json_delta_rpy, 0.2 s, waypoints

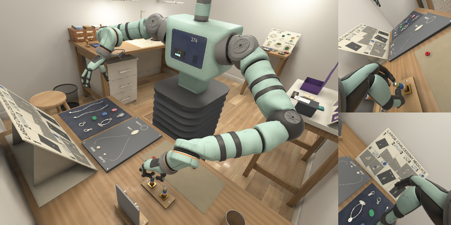R 413 -216 219, 0 0 -100, 100 0 0, 81, tips 13 -10 103, 18 89 104, 3 90 105. L 473 227 54, -1 2 -100, -46 89 2, 11, tips 15 -23 91, 14 -56 92, 6 -37 62. Base. Camera 727 472 582, -63 -52 -57, -69 72 10

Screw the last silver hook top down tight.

{"right": {"position": {"x": 0.3, "y": -0.2, "z": -0.1}, "thumb": {"thumb_x": -0.1, "thumb_y": 0.0, "thumb_z": 0.0}}, "left": {"position": {"x": -2.1, "y": -0.9, "z": -0.5}, "rotation": {"roll": -0.6, "pitch": -0.3, "yaw": 25.5}, "thumb": {"thumb_x": 0.0, "thumb_y": -0.1, "thumb_z": 0.0}, "middle": {"middle_x": 0.0, "middle_y": -0.1, "middle_z": -0.6}}}
